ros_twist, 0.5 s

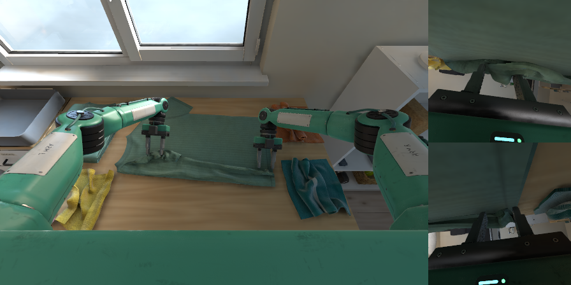R 500 -221 771, -79 7 -62, -8 -100 -1, 46. L 563 265 778, -82 6 -57, -8 -100 0, 50. Base. Head 0 54. Camera 130 0 1461, 58 0 -82, 0 -100 0

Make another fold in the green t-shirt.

right_twist: {linear: {x: 0.062, y: 0.003, z: 0.002}, angular: {x: -0.04, y: -0.28, z: 0.02}}
right_gripper: {position: 0.046}
left_twist: {linear: {x: 0.040, y: -0.004, z: -0.002}, angular: {x: -0.02, y: -0.32, z: 0.00}}
left_gripper: {position: 0.050}
cmd_vel: {linear: {x: 0.000, y: 0.000}, angular: {z: 0.000}}
head: {pan: 0.00, tilt: 0.00}
